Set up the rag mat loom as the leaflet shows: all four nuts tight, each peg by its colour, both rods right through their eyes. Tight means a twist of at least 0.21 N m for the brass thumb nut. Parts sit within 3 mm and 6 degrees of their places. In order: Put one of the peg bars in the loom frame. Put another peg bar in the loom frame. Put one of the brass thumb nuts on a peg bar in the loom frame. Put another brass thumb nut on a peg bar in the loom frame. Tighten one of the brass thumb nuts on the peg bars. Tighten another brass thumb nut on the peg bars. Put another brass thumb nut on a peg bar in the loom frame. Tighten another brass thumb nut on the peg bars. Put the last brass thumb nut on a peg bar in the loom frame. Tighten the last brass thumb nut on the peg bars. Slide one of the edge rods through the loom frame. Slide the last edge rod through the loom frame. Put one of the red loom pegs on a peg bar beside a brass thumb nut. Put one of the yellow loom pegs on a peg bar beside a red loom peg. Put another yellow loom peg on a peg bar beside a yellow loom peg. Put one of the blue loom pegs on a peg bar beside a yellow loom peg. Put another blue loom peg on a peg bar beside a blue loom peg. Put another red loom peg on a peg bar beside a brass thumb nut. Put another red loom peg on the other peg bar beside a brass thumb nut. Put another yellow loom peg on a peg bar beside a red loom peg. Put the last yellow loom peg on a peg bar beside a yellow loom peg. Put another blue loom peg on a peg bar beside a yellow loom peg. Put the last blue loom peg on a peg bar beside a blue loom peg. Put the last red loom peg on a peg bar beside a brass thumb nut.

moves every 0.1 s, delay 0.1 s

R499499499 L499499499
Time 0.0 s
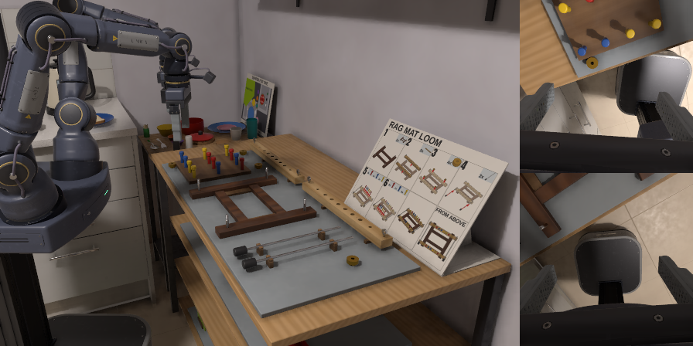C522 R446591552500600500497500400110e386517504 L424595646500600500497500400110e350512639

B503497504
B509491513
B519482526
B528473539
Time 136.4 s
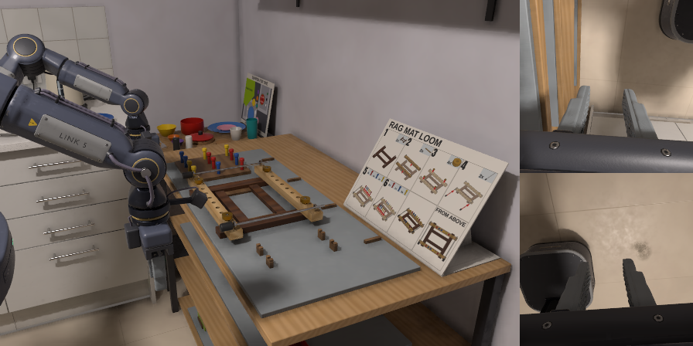C522 R452623428500600500540500408035e387523409 L410633577500600500408500461035e339540577

B512504500
B522507500
B532510501
B540512501
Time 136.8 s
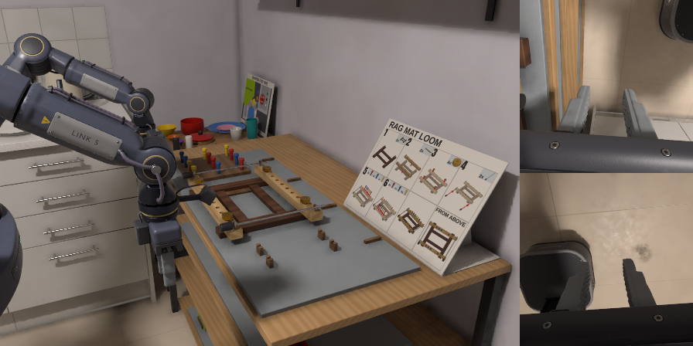C522 R459623433500600500540500408035e394523415 L417633582500600500408500460035e346540583

B547514501
B555516500
R500500501 B559517501
B562518501
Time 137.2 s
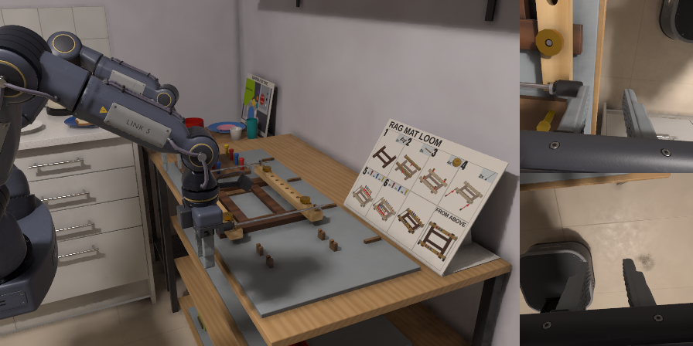C522 R477623449500600500540500408035e413523431 L435633598500600500408500460035e364540598

B565519501
B567520501
B565520501
B563519501
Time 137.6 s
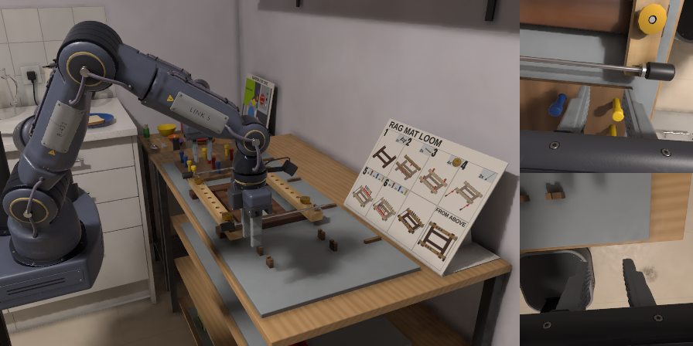C522 R500623469500600500540500408035e435523450 L457633617500600500408500460035e386540617

B560518501
B554516501
B549514500
B540512500
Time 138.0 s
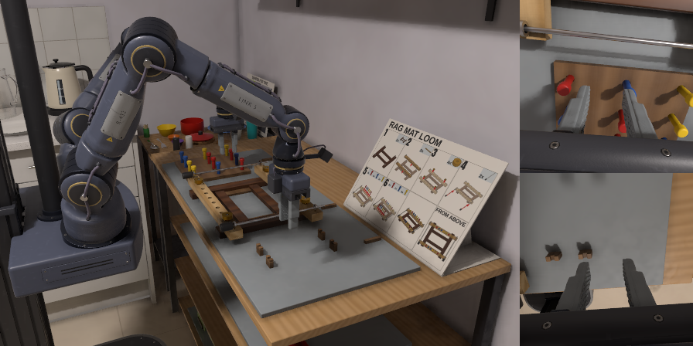C522 R519623485500600500540500408035e454523466 L476633634500600499408500460035e404539633

B532510501
B524507501
B515504500
hold
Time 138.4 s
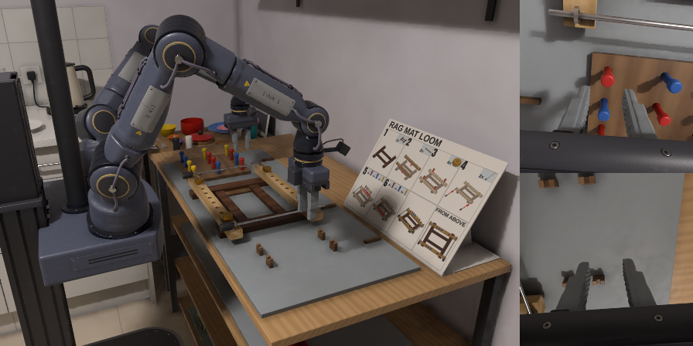C522 R528623493500600500540500409035e463523473 L484633641500600499408500460035e413539641

hold
hold
hold
hold
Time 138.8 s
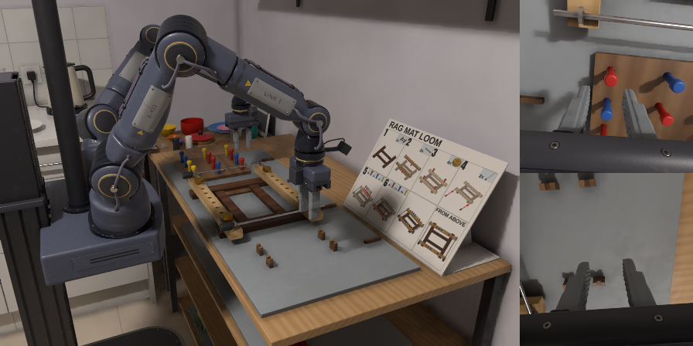C522 R528623492500600500540500409035e463523473 L484633641500600500408500460035e413540641

hold
hold
L497506498
L496514497
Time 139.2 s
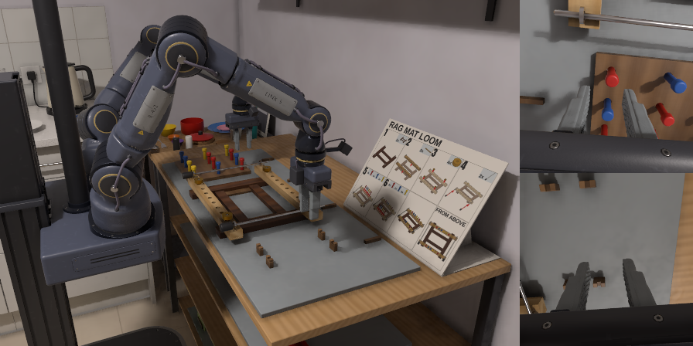C522 R528623492500600500540500409035e463523473 L484634641500600500408500460035e413540641

L496520497
L496521498500501500500
L497517498
L498513499500500500478
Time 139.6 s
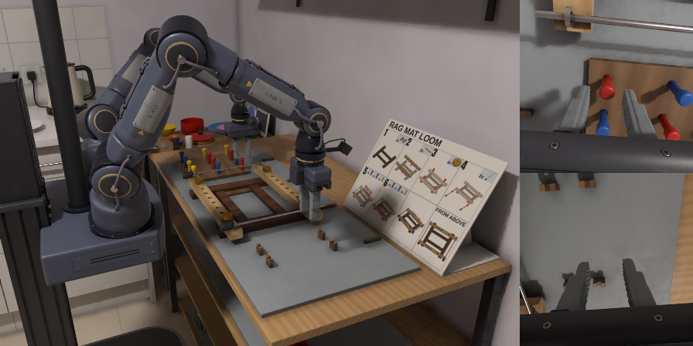C522 R528623492500600500540500409035e463523473 L483642640500600499408500461035e416543642

L499509500
L499505500
hold
L499500500
